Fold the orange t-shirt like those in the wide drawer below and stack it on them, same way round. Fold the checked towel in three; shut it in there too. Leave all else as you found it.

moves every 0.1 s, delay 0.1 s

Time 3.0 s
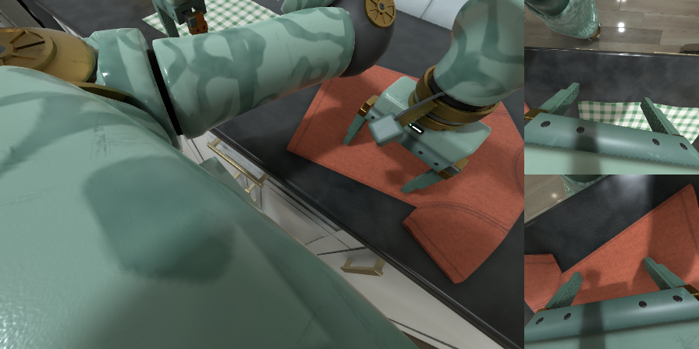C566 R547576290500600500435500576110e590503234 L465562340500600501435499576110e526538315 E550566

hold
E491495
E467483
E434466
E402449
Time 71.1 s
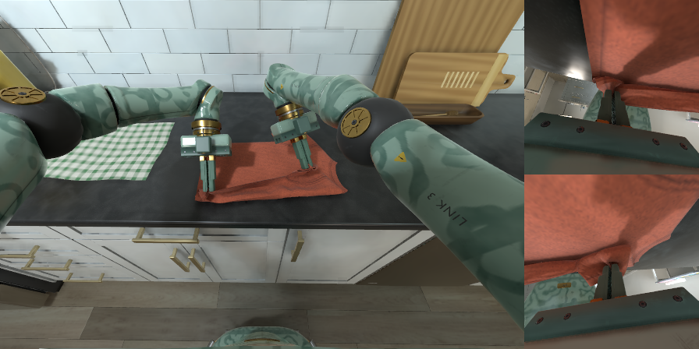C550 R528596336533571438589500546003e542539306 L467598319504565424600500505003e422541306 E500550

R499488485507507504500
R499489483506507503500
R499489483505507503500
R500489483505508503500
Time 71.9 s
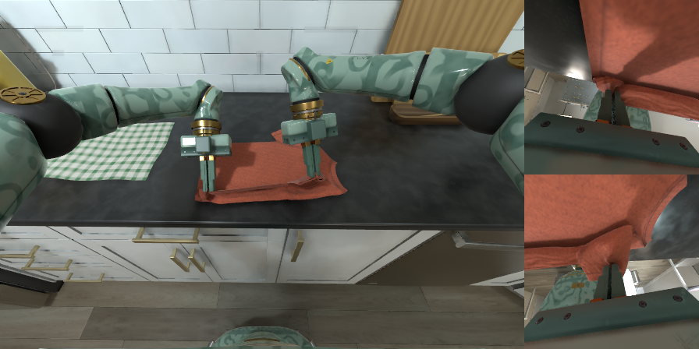C550 R529587321513584447597500524003e577530305 L466598319504565424600500505003e422541307 E500550

R501497480505509501500
R501497480505509501500
R500497480505509501500
R500497480505509501500
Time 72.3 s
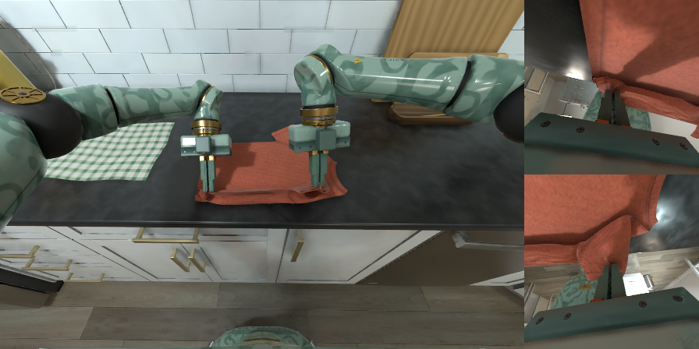C550 R529586313506588453599500513003e589533302 L466598319504565424600500505003e422541306 E500550

R501497480505508501500
R501497480505508501500
R500500481505508501500
R500503483504507500500
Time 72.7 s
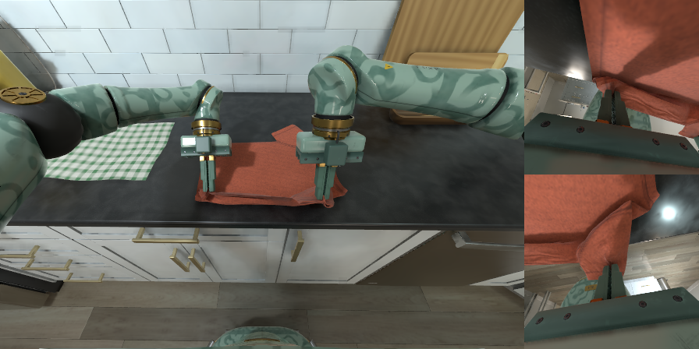C550 R529585305499592460600501500003e597536298 L466598319504565424600500505003e422541307 E500550

R500505484505506500500
R500505484505505500500
R500503489503503500500
hold
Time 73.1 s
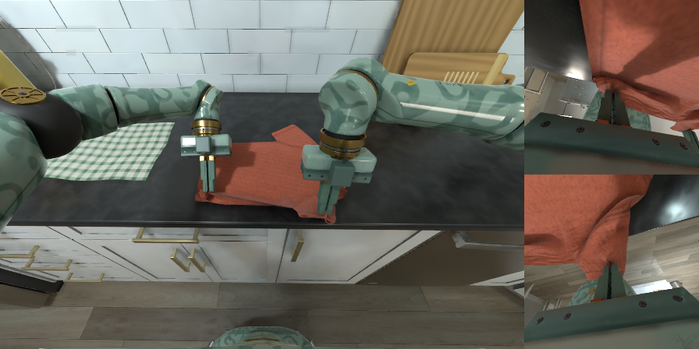C550 R529588298496594467600502492003e601539296 L466598319504565424600500505003e422541307 E500550

hold
hold
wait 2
R500500499
hold
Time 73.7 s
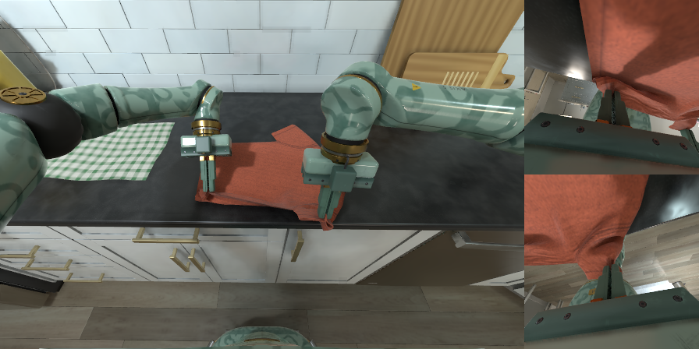C550 R529588298496594467600502492003e601539296 L466598319504565424600500505003e422541306 E500550

hold
hold
R500499505499499500500
R500499510497498500500
R501499511496497499500
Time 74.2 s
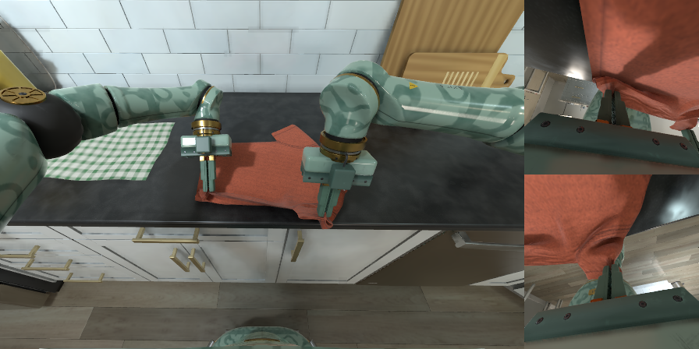C550 R529588300496594465600502493003e600539297 L466598319504565424600500505003e422541307 E500550

R501500511497497499500
R501500511497497500500
R501499511497497500500
R500499512497497500500
